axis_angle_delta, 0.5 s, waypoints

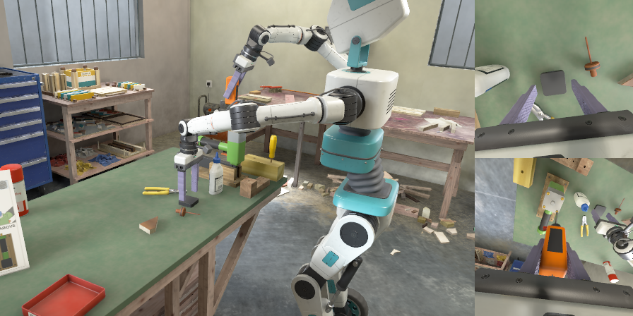R 533 93 1136, 42 8 -90, -17 99 1, 42. L 546 351 794, 0 0 -100, -9 100 0, 80. Base. Camera -213 1430 1429, 43 -83 -35, -88 -48 5

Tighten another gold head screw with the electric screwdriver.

right position: 0.1 0.0 -0.8; rotation: -0.85 0.46 0.25 0.4; gripper: 3.2
left position: 0.1 0.0 -0.1; rotation: -0.14 0.99 0.00 0.1
base: 0.0 0.0 0.0
